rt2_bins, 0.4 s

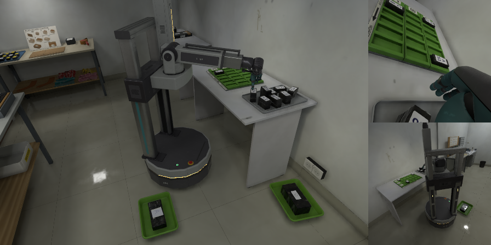R 595 169 842, 0 2 -100, -7 100 2, 93, tips 15 -7 122, 21 101 120, 4 102 123, -13 103 119, -29 99 100. Base. Camera 701 -1399 1587, -33 75 -57, 93 35 -8

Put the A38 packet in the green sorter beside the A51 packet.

0 131 115 124 127 128 131 0 128 128 128 128 128 128 128 128 128 128 128 128 128 128 128 128 128 128
